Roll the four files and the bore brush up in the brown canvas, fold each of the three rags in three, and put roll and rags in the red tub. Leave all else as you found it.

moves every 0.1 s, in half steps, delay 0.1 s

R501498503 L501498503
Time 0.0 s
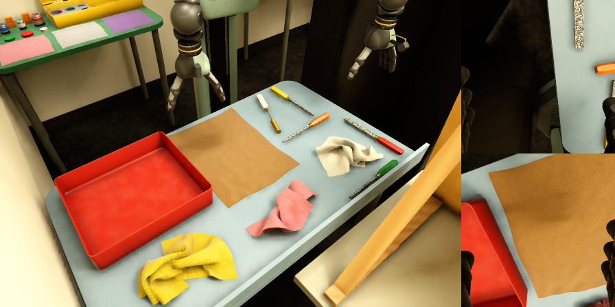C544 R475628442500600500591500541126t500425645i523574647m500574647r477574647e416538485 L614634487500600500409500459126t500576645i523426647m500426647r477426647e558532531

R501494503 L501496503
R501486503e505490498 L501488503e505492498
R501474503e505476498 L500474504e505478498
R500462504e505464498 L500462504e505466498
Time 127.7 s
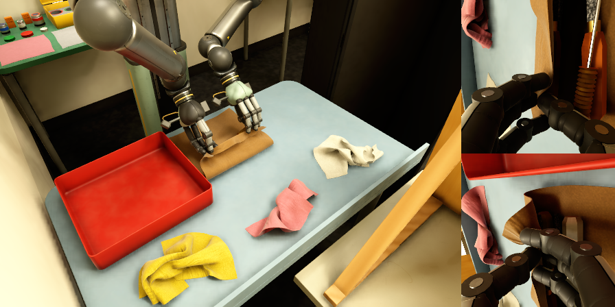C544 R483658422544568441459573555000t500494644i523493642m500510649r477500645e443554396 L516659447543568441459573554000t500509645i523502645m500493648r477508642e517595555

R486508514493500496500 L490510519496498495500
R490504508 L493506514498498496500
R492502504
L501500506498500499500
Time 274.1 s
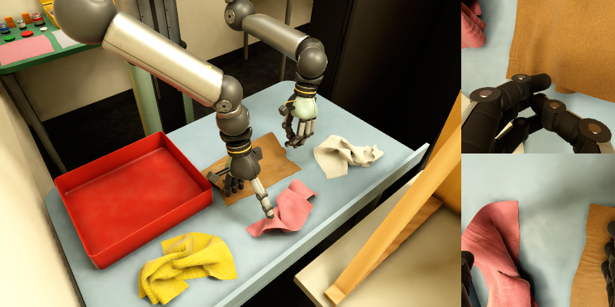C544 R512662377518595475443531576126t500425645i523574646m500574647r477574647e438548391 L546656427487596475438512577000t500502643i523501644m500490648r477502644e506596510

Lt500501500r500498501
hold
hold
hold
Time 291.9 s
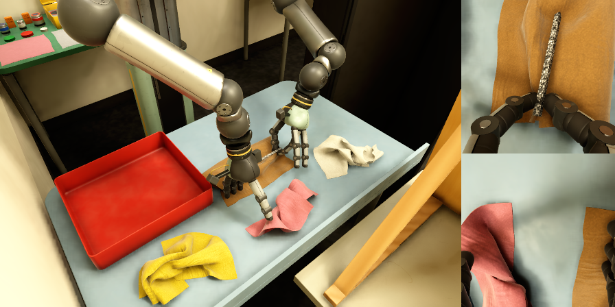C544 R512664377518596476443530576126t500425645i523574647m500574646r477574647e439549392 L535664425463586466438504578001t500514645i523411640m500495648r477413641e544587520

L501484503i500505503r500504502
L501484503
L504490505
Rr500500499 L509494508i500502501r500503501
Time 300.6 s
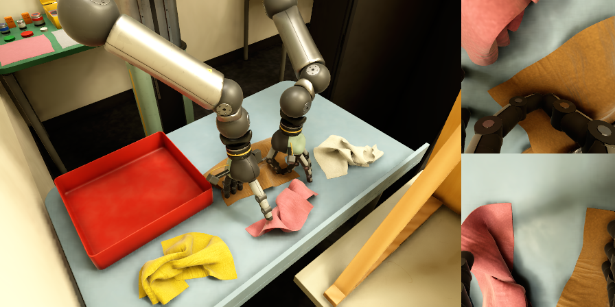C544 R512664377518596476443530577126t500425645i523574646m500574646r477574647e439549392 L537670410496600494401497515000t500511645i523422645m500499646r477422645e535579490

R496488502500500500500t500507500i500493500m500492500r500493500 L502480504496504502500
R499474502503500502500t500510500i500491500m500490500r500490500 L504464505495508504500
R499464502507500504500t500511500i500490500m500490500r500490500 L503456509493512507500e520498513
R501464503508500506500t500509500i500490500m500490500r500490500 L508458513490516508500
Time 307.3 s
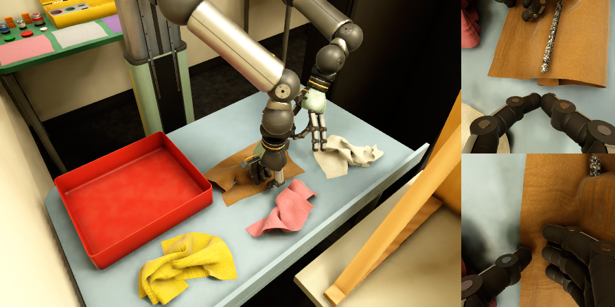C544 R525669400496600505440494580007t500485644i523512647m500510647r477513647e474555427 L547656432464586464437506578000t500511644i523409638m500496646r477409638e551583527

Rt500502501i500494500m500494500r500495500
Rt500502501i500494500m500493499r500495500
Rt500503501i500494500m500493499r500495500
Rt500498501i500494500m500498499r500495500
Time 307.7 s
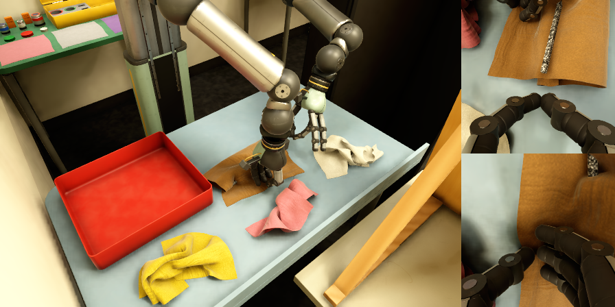C544 R525669400496600506440493580001t500487644i523507647m500507648r477508647e474555427 L547656432464586464437506578000t500511644i523409638m500496646r477409638e551583527

Rr500495500
Ri500497499r500495500
Rt500503499m500496499r500499499
Rt500506498i500497498m500495498r500499498
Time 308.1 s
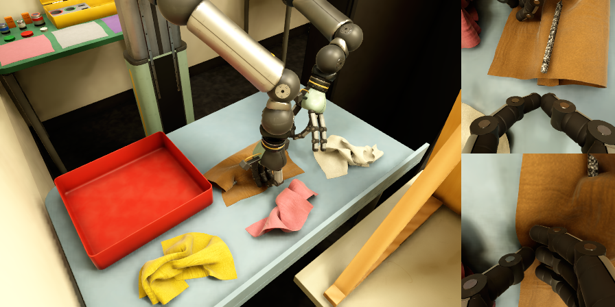C544 R525669400496600506440493580000t500488644i523501647m500505647r477502647e473555427 L547656432464586464437506578000t500511644i523409638m500496646r477409638e551583527

Rt500507498i500497498m500494498r500499498
L497498501
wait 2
R483504508e486500474
R483498508498500499500e472494445
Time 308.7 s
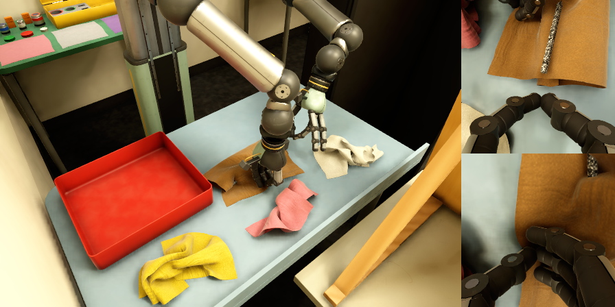C544 R525669400496600506440493580000t500490644i523498645m500504647r477501645e473555427 L547656432464586464437506578000t500511644i523409638m500496646r477409638e551583527

R483490503497500498500e460492433
R486482500495500497500e457492438
R487474498493500496500e460490445
R488470499494500494500
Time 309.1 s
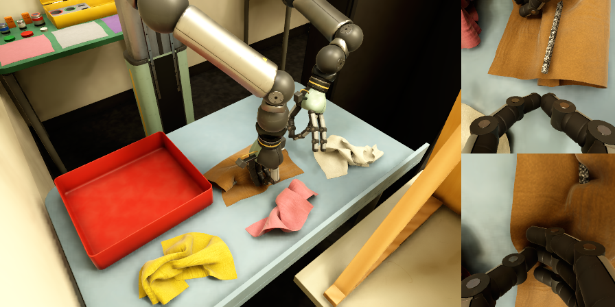C544 R523668400497600503440496580000t500491644i523498645m500504647r477501645e465554413 L547656432464586465437506578000t500511644i523409638m500496646r477409638e551584527

R488472499494500494500t500504498
R486476500493500496500
R487480498495500497500i500502500m500496497
R489484498
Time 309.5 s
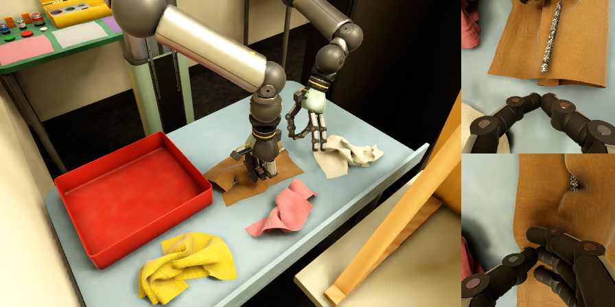C544 R520663400501600498440502580000t500491643i523498645m500504647r477501645e457551403 L547656432464586464437506578000t500511644i523409638m500496646r477409638e551583527

Rt500501500i500503501m500497498r500501501
Rt500500501i500503501m500497499r500502501
hold
R496498502498500499500
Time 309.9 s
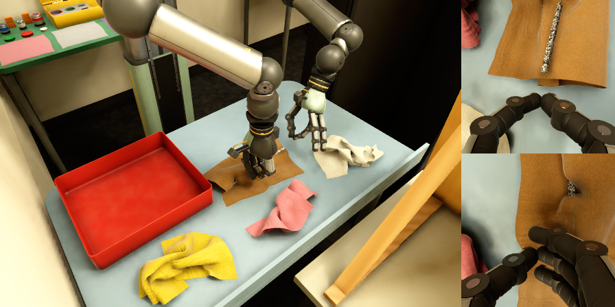C544 R519661399502600497440503580000t500491644i523501645m500505647r477502646e455550401 L547656432464586464437506578000t500511644i523409638m500496646r477409638e551583527

hold
hold
R492492497 L496496495505500496500
R486484493 L498496489508500491500t500502500i500497498m500497500r500497498
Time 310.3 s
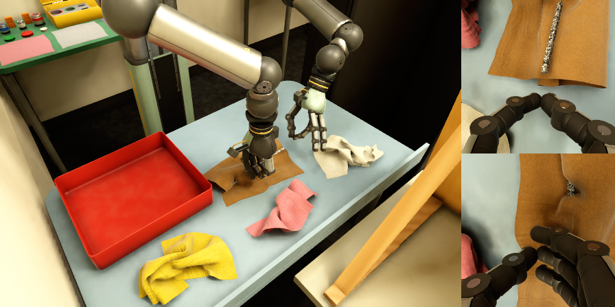C544 R519661400502600496440504580000t500491644i523502646m500505647r477503646e454550401 L547656432464586464437506578000t500511644i523409638m500496646r477409638e551583527

R476474486 L497494479512498486500t500510500i500492494m500487501r500492494
R467468481499500497500 L496492473515496484500t500514501i500489492m500481501r500489492
R464466478 L495492471518498481500i500491493m500483501r500491493
R462470477498500499500 L497494472518498481500t500508500
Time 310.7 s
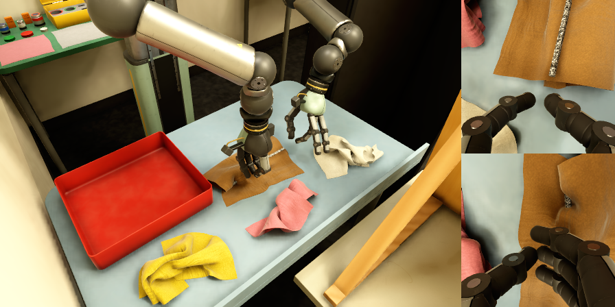C544 R515656397503600496440505580000t500491644i523502646m500505647r477503646e448547395 L548655428473592472437505577014t500518645i523402633m500486647r477403633e552582520

R463474476 L497498472517496482500
R461476476498500499500 L497504472517498482500m500499500r500498498
R459480475498500499500 L496510473517498482500
R457480471498500499500 L494516472517498482500
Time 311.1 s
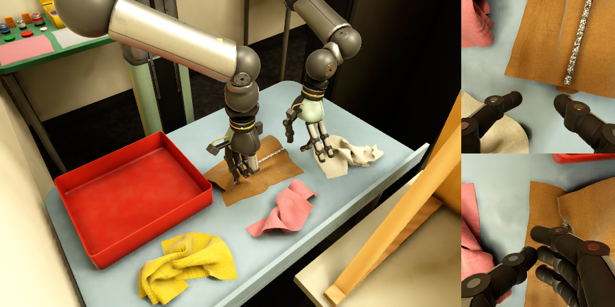C544 R507650391504600495440507580000t500491644i523502646m500505647r477503646e439543389 L548656422486598484436504577031t500525645i523398630m500476647r477400631e550579507

R459482471498500499500 L494520472515498484500
R463484473498500499500 L495522475514498486500
R472488481498500499500 L497522483511498488500
R481492490 L497522491506498492500
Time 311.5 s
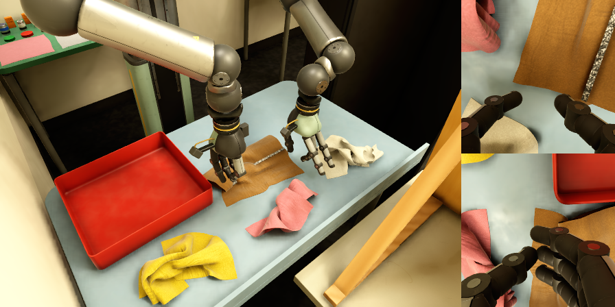C544 R499647385505600493440508580000t500491644i523502646m500505647r477503646e430540385 L547660416497600495435502576032t500526645i523398630m500476647r477399631e546575494

L499524497
L499526502
R501498503 L499528504
L501526503
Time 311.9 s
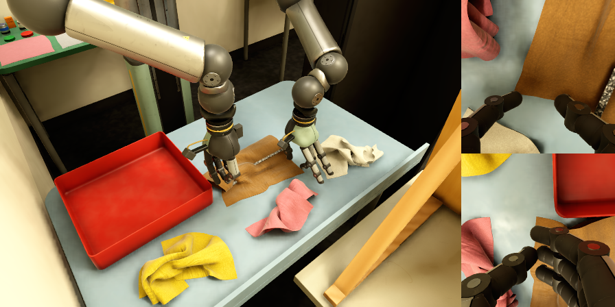C544 R496646383505600493440509580000t500491644i523502646m500505647r477503646e427540384 L547666415501600498435502576032t500526645i523398630m500476647r477399631e544575490

L501520503
L497512501
L498506503
hold
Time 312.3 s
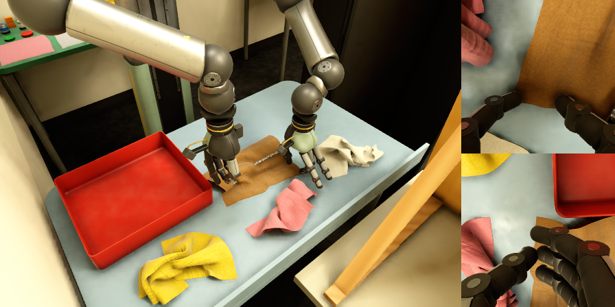C544 R496646383505600493440509580000t500491644i523502646m500505647r477503646e427540384 L547670415501600498435502576032t500526645i523398630m500476647r477399631e543575489

Lt500500501
Lm500500499
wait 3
R502498501
hold
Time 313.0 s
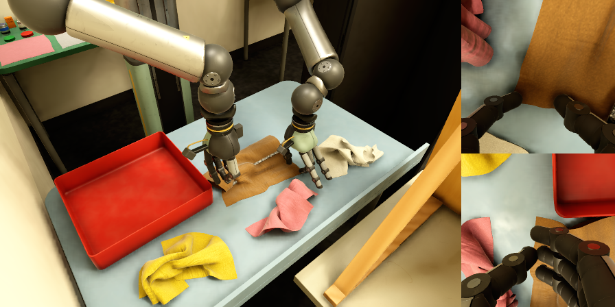C544 R496646383505600493440509580000t500491644i523502646m500505647r477503646e427540384 L547670415501600498435502576031t500525645i523398630m500477646r477399631e543574489

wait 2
Lt500497501m500502501r500498498
Lt500496500m500504500
Lt500495500
Lt500495500m500505500
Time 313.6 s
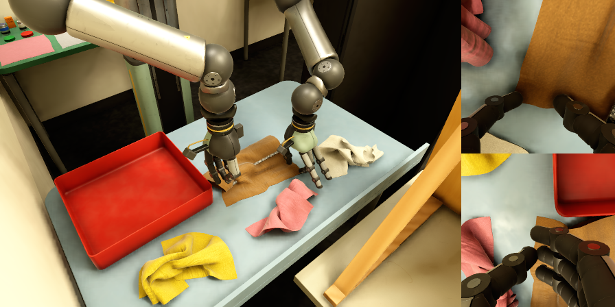C544 R496646383505600493440509580000t500491644i523502646m500505647r477503646e427540384 L547670415501600498435502576028t500524645i523398630m500478647r477400631e543574489

Lm500504500
Lt500496500m500504500
Lt500496500m500505500
hold
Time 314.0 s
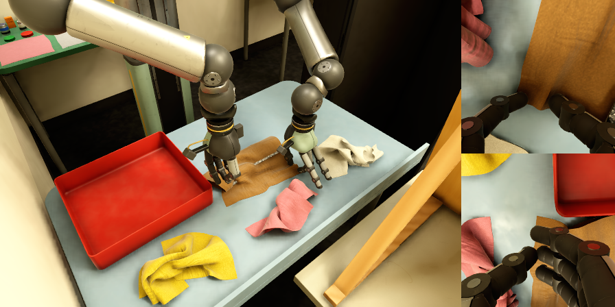C544 R496646383505600493440509580000t500491644i523502646m500505647r477503646e427540384 L547670414501600498435502576020t500520644i523398630m500482646r477400631e543575489

Lt500497501m500505500
Lt500497501m500505500
Lt500497501m500505500
L499504504501500498500t500496501m500505500
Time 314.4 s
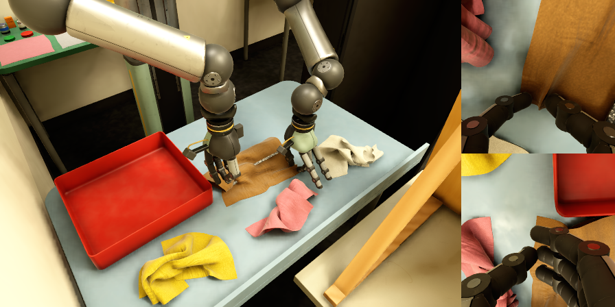C544 R496646383505600493440509580000t500491644i523502646m500505647r477503646e427540384 L547670414501600498435502576012t500516644i523398630m500486647r477400631e543575489

Lt500496501m500505500
R501500503 Lt500496500m500505500
Lt500495500m500506500
L499506504t500500499m500506499
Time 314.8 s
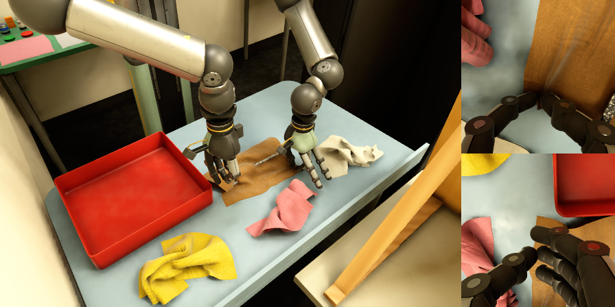C544 R496646383505600493440509580000t500491644i523502646m500505647r477503646e427540384 L547670414501600499435502576002t500511645i523398630m500491647r477400631e542574489

Lt500498499m500505498
R499498502 Lt500493497i500501501m500510495r500499499
Lt500489496i500505504m500515493r500503502
Lt500488496i500507505m500516492r500506505
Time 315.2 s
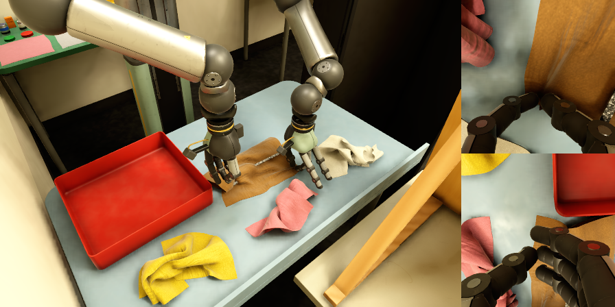C544 R496646383505600493440509580000t500491644i523502646m500505647r477503646e427540384 L547670414501600498435502576001t500512645i523398630m500493647r477401632e542574489

Lt500489496i500506505r500506505
Li500506505r500505503
Li500507505r500504503
Lr500503502
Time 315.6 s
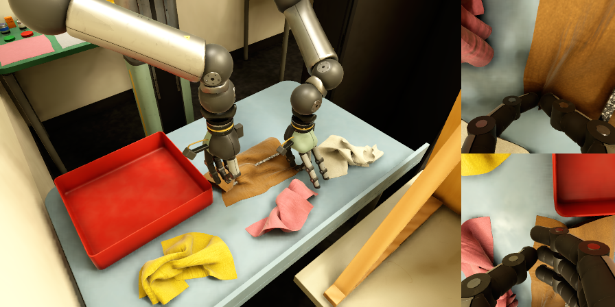C544 R496646383505600493440509580000t500491644i523502646m500505647r477503646e427540384 L547670414501600499435502576000t500511645i523405636m500493647r477409639e542574489

Li500505503r500505503
Li500506504r500502501
Li500507504r500502501
Li500505503r500503502
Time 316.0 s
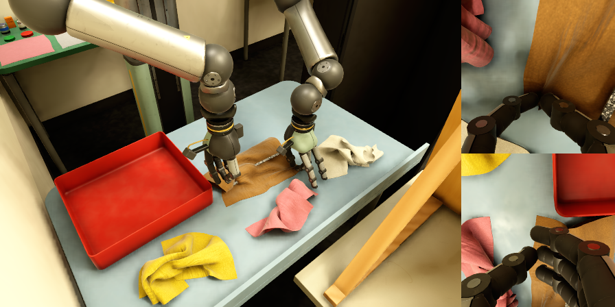C544 R496646383505600493440509580000t500491644i523502646m500505647r477503646e427540384 L547670414501600499435502576000t500511645i523412640m500493647r477413641e542574489

L498502503r500504502
L496498502i500502501
L491492499
L488486497r500502501
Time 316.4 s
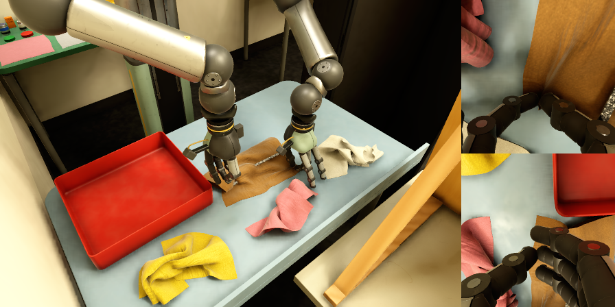C544 R497646383505600493440509580000t500491644i523502646m500505647r477503646e427540384 L547670414502600499435502576000t500511645i523417643m500493647r477417643e542575489

L484484495497502501500i500501500r500503501
L483486493i500501500
L479488491496504502500i500502501r500503501
L474490488495508504500i500503501r500503501
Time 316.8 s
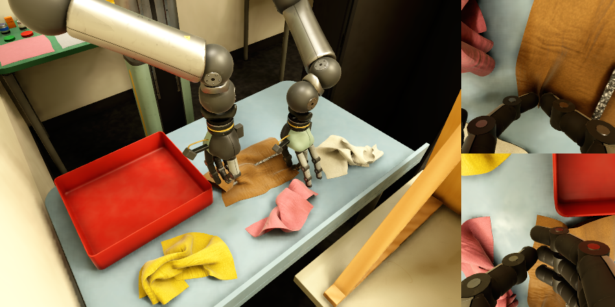C544 R497646383505600493440509580000t500491644i523502646m500505647r477503646e427540384 L544668413501600498435503576000t500511645i523419644m500493647r477420644e542575489

L473494487495510504500
L473494487493510503500
L478494490494508501500
L484494495496506502500
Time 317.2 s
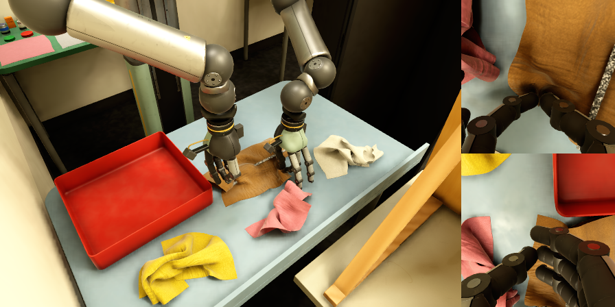C544 R497646383505600493440509580000t500491644i523502646m500505647r477503646e427540384 L538666409498600493441505581000t500511645i523422645m500493647r477422645e540576489

L491494496
hold
hold
L499498502
hold
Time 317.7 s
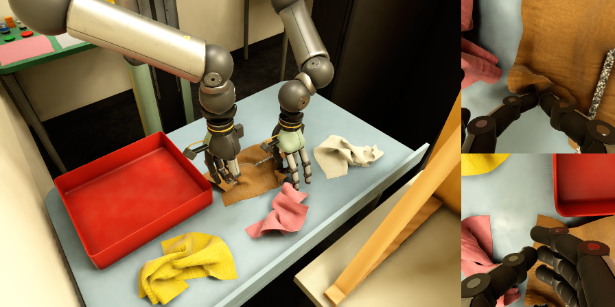C544 R497646383505600493440509580000t500491644i523502646m500505647r477503646e427540384 L536666408497600492443505582000t500511645i523422645m500493647r477422645e540576488

hold
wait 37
L499494502498500499500
L496488502
L495482504496500499500
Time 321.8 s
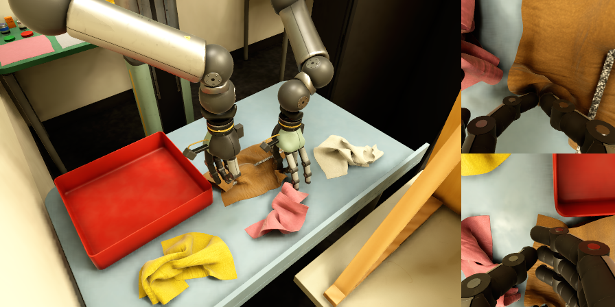C544 R497646383505600493440509580000t500491644i523502646m500505647r477503646e427540384 L536665408498600492443506582000t500511645i523422645m500493647r477422645e540576489

L495478504
L495476504496500499500
L493474503496500499500
L493474507496500499500
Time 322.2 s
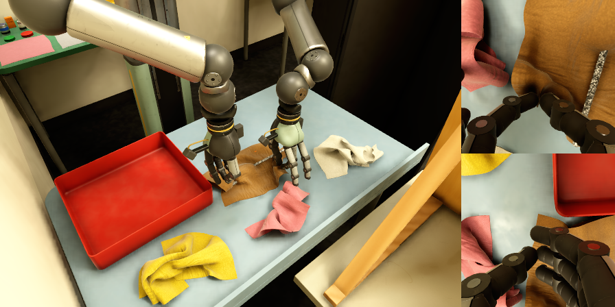C544 R497646383505600493440509580000t500491644i523502646m500505647r477503646e427540384 L535661408498599488443509581000t500511645i523422645m500493647r477422645e541577492

L494472508496498499500e511500509
L496472509495500497500
L494472508495500497500
L494478508496500499500
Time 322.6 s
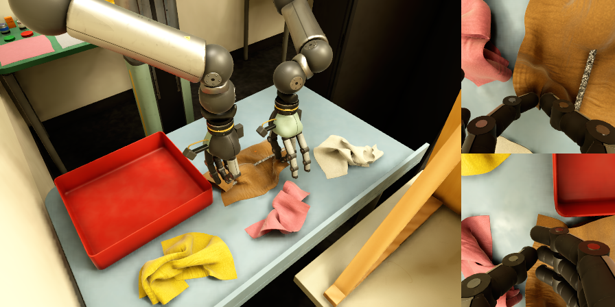C544 R497646383505600493440509580000t500491644i523502646m500505647r477503646e427540384 L534655409500599484443513581000t500511645i523422645m500493647r477422645e543578495

L497484508497500501500
L498490503
L498496503
hold
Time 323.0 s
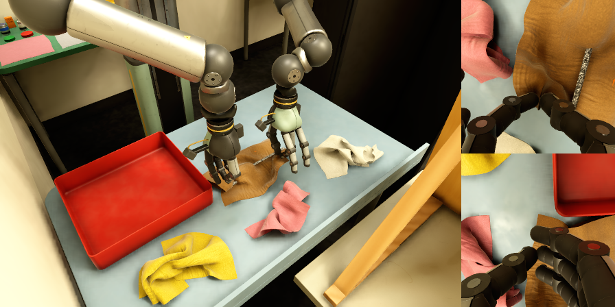C544 R497646383505600493440509580000t500491644i523502646m500505647r477503646e427540384 L534652410500599483442514581000t500511645i523422645m500493647r477422645e543579497

hold
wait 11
L498494503498500499500
L498488503497500498500
L494482506497498498500
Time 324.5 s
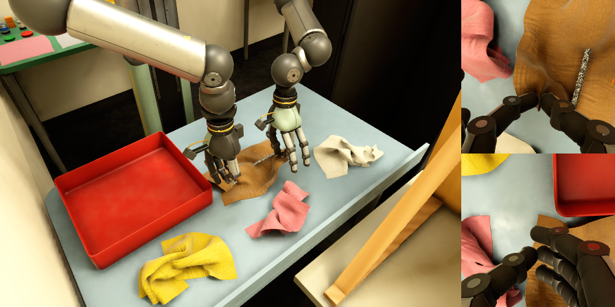C544 R497646383505600493440509580000t500491644i523502646m500505647r477503646e427540384 L533651410500598482443515581000t500511645i523422645m500493647r477422645e543579497

L493476507495498497500
L492472509493500496500
L493472507494500494500
L493472507494498494500
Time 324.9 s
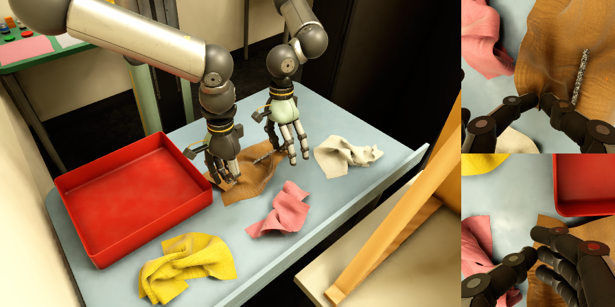C544 R497646383505600493440509580000t500491644i523502646m500505647r477503646e427540384 L532646411503598478442520579000t500511645i523422645m500493647r477422645e544581500

L493474507495498497500
L494482506497500498500
L495486504
L498492503498500499500
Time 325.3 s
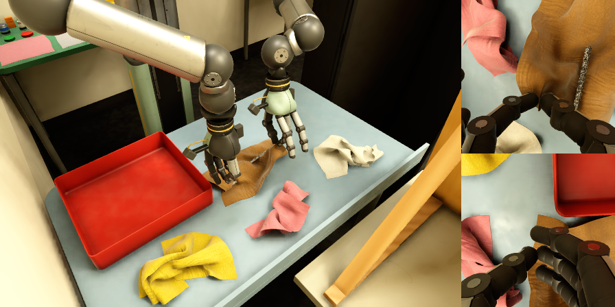C544 R496646383505600493440509580000t500491644i523502646m500505647r477503646e427540384 L531642412506597475443524578000t500511645i523422645m500493647r477422645e543582502

hold
hold
hold
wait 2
L493494507e505494496
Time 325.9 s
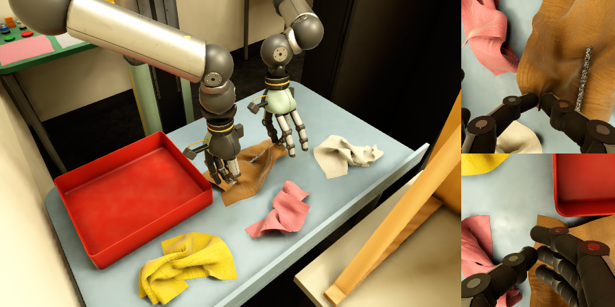C544 R497646383505600493440509580000t500491644i523502646m500505647r477503646e427540384 L531642412506597475443524578000t500511645i523422645m500493647r477422645e543582502

L488488511501500503500e515488496
L481480518e544464488
L475476527502502504500e566446484
L472476534504500505500e564440483
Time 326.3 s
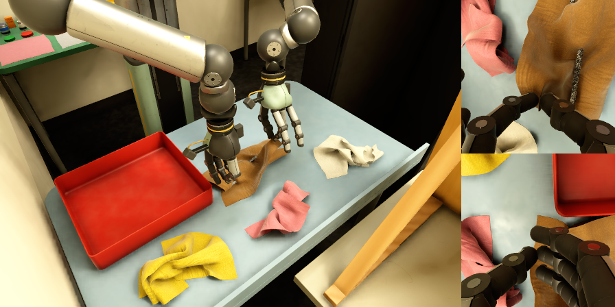C544 R496646383505600493440509580000t500491644i523502646m500505647r477503646e427540384 L528639414505597475442524578000t500511645i523422645m500493647r477422645e548578501

L469478537504500508500e553446485
L467482536504502508500e538458489
L465488535503502507500e524470492
L467494531503500507500e517478497
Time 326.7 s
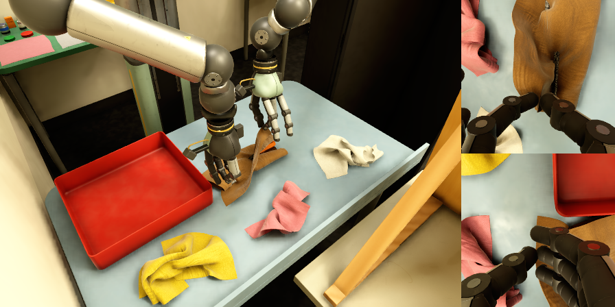C544 R497646383505600493440509580000t500491644i523502646m500505647r477503646e427540384 L521635422501597477442519579000t500511645i523422645m500493647r477422645e559568499

L468500530504500505500e513482494
L470504528504500505500e511484495
L471508526503502507500e509486497
L471512526503502507500e509486497
